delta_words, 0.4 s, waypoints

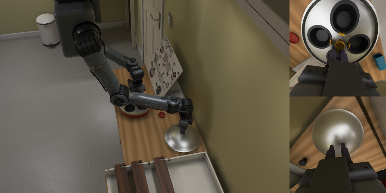R 215 1350 1098, 0 100 1, -31 1 -95, 24. L -59 1358 1377, 0 100 0, -84 0 55, 15. Base. Camera 1428, -1 70 72, 100 1 0

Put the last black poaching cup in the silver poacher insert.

R right 0 L down 2 away 1 open 11 B500500500
